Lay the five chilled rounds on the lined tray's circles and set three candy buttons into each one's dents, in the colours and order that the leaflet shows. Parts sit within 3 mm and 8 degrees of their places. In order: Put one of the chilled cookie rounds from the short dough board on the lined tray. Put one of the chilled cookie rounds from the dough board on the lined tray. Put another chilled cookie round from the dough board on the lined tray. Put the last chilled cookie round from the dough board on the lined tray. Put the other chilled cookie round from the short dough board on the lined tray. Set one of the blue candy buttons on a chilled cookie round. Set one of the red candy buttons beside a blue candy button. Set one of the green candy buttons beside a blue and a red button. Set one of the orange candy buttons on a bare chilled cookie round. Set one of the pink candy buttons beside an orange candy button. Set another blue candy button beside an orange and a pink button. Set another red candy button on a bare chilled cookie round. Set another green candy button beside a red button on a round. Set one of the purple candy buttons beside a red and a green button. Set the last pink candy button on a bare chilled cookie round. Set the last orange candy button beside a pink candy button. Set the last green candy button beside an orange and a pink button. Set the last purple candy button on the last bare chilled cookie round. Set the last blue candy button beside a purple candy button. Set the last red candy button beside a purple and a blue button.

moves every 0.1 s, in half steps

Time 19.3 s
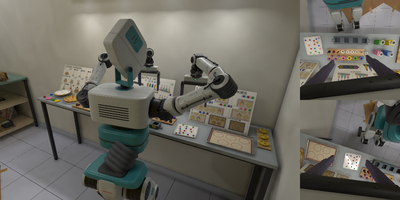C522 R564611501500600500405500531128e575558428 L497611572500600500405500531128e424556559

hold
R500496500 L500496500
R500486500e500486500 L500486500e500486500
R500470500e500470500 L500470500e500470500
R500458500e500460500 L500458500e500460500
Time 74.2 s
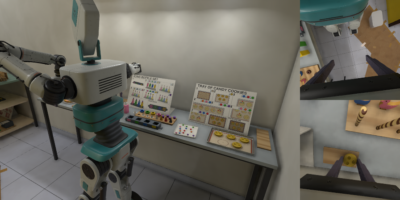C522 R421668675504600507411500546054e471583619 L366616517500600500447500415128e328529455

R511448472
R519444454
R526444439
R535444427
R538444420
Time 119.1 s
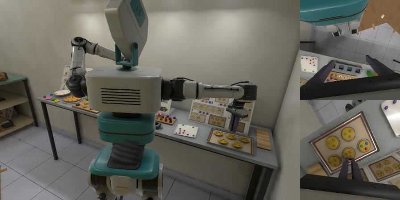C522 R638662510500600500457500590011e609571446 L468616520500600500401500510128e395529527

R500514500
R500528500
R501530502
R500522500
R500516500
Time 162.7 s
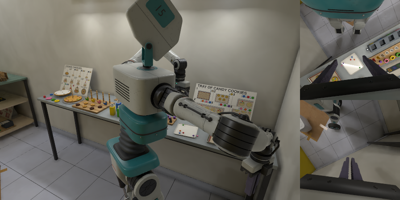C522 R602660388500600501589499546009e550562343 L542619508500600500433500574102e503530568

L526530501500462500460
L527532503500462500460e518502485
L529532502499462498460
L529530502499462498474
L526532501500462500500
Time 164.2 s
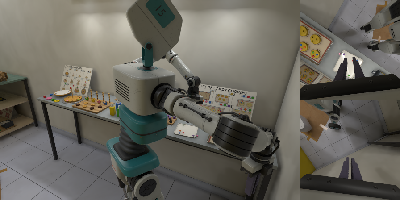C522 R602660388500600501589499546009e550562343 L565646509500600500405500470022e520539555

L526532501500460500500
L527532503500462500500
L529532502501462497500
L528532500501462497500
L529530502500462500500
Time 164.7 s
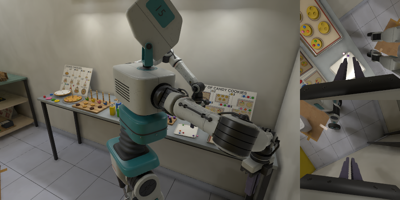C522 R602660388500600501589499546009e550562343 L572654510500600500420500440022e526545550

L527532503500462500500
L527532503499462498500e514532493
L526530501499462498500e513540500
L524528502500462500500e510542503
L520526501500464500500e507536502
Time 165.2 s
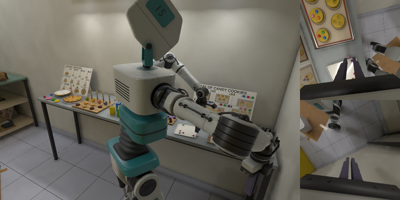C522 R602660388500600501589499546009e550562343 L579663510499600500450500413022e530555549

L515520499499474498500
L509512501501484497500
L503506501
hold
hold
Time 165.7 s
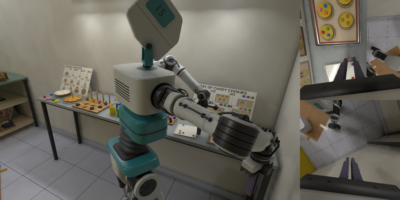C522 R602660388500600501589499546009e550562343 L581667511500600500463500407022e531558548

L502498499500500500500
hold
L500500500
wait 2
L499514503
L500528504e502526506
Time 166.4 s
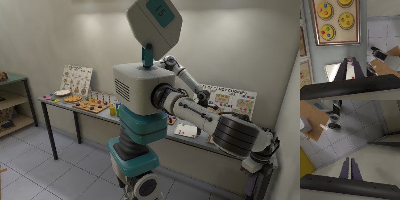C522 R602660388500600501589499546009e550562343 L582667511500600500463500407022e531558548

L499528503e503534507
L501520502e500524506
L500512500e501512502
L500508500e502508499
hold
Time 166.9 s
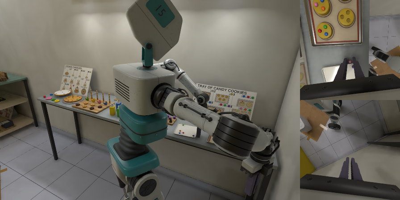C522 R602660388500600501589499546009e550562343 L581673511500600500463500407022e531564549

hold
L500498500500500500488
hold
hold
hold
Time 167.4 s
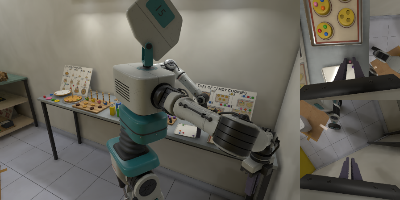C522 R602660388500600501589499546009e550562343 L581673511500600500463500407022e531564549

hold
L500500500500500500497
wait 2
R496492517508496504512 L500492500
R491484538514494508500 L498482501
R486476559519490510500 L497480503
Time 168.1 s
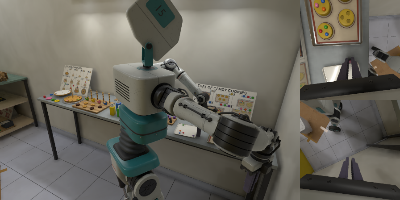C522 R602659390498600504588499547011e550562343 L581671511500600500463500407011e531563549

R480472578524488512500 L495482508497498499500
R479468591526486512500 L492476512492496496500
R478466600526486512500 L490470512485494493500
R476466603526488514500 L489466515476490488500
R479468604526488514500 L487462516470486483500
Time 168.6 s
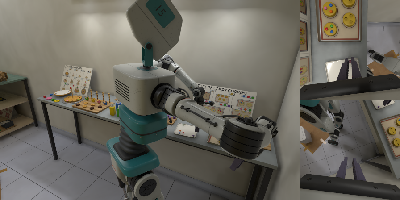C522 R596650416485595527582497558021e556566346 L579664514506599489467492406011e524557561

R480470606526488514500 L487460516468486482500
R480470606526488514500 L487460516468486484500
R479472604528486513500 L484462519468486484500
R482474605528486513500 L484464521468486482500
R482476605526488514500 L483466523468486482500
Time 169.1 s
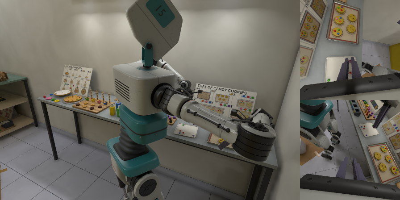C522 R590642445468583547575491566021e569573353 L575653519526589463477469408011e503557582

R480476606526488512500 L481466524468486484500
R479476604526488512500e547526546 L479466525468486484500
R479478604526488514500 L479468525468486484500
R481478603528488513500 L481470529468486482500
R479480604528488513500 L481472530468486482500
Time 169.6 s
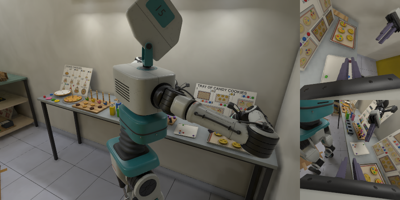C522 R585636471454566559568484571021e582582368 L570644525544572446482448417011e476569594

R476480603526488512500 L479472529468488482500
R476482603526488512500 L477470530468488482500
R476482603526488514500e529542579 L476472533468486484500
R476482601528488513500e524542583 L478472534468486484500
R473484600528488511500 L478470534470486481500
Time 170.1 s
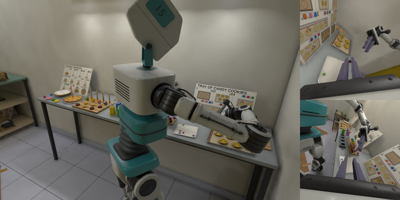C522 R578630502438541567561473574021e591594389 L563636535563542435482426435011e452582595

R471486599526488512500 L477470534470486481500
R466484598526488512500 L477468534468486482500
R464486597526490512500 L478468534468486482500
R458488595526490514500 L481468530470488481500
R454488590526488514500 L486472525475490484500
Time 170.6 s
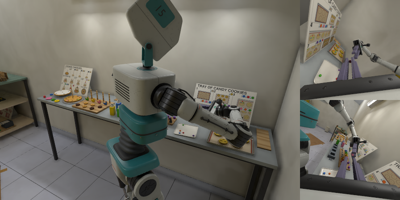C522 R570627527427519566557462573021e591608416 L558628544575515436477415453011e438588591

R451490576523490511500e463544591 L492480518481492488500
R453492558521492509500e457544574 L494486513488494492500
R465496537515494507500e468530551
R478498521508496505500e481514530
R491498510 L501500497498500501500
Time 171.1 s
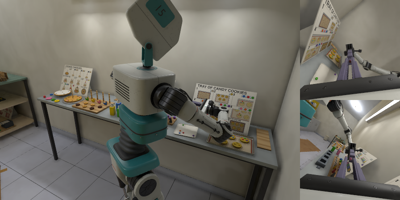C522 R558625543420499561554454570021e582616434 L556624548579501439472412462011e436588590

R497498503502500499500
hold
hold
hold
R499500503
R498500507
